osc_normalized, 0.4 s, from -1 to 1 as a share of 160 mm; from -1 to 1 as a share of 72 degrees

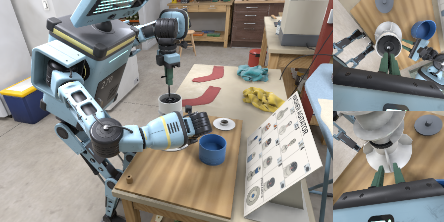R 483 -138 840, -47 49 -73, 72 69 0, 26. L 418 -66 1062, 0 -1 -100, 69 -72 1, 6. Camera 698 -890 1443, -29 81 -51, 95 31 -5

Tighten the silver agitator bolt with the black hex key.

[-0.064, 0.065, -0.110, -0.004, 0.000, 0.004, 0.53, 0.001, -0.002, -0.002, 0.003, -0.001, 0.066, 1.00]
